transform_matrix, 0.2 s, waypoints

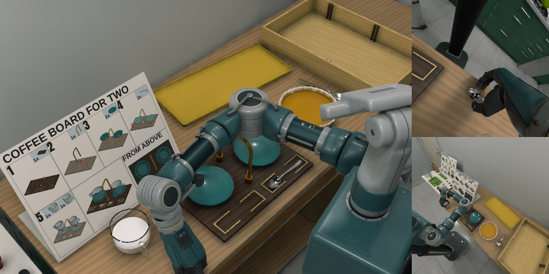R 368 157 36, 22 -4 -97, -95 19 -23, 38, tips 15 20 124, 24 73 125, 6 73 125, -10 40 66, -21 39 60. Base. Camera -22 625 1090, 40 -56 -72, -82 -57 -1
matrix: -0.197 -0.955 0.224 0.368 -0.980 0.193 -0.037 0.157 -0.008 -0.227 -0.974 0.036; gripper: 0.038; thumb: 0.015 0.020 0.124; index: 0.024 0.073 0.125; middle: 0.006 0.073 0.125; ring: -0.010 0.040 0.066; little: -0.021 0.039 0.060
base: 0.000 0.000 0.000

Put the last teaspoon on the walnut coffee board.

matrix: -0.201 -0.954 0.223 0.369 -0.980 0.196 -0.044 0.157 -0.001 -0.227 -0.974 0.022; thumb: 0.015 0.019 0.124; index: 0.024 0.074 0.126; middle: 0.006 0.073 0.126; ring: -0.010 0.040 0.065
